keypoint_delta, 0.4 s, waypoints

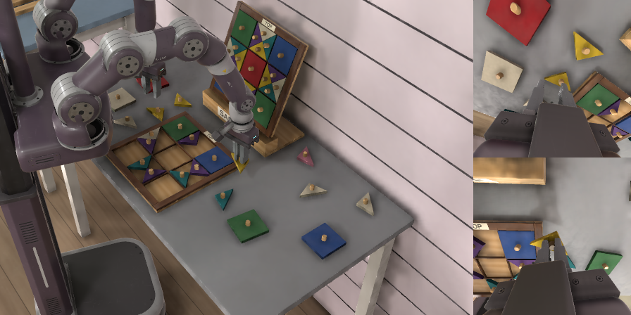R 28 1309 1364, 1 100 0, 76 -1 -65, 13. L -270 1310 1679, -1 100 -1, 87 1 -49, 32. Base. Camera 1389, 1 69 72, 100 -1 0

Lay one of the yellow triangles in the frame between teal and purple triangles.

R439500495513500498480501503 L497502621507500508499501491 B500500500
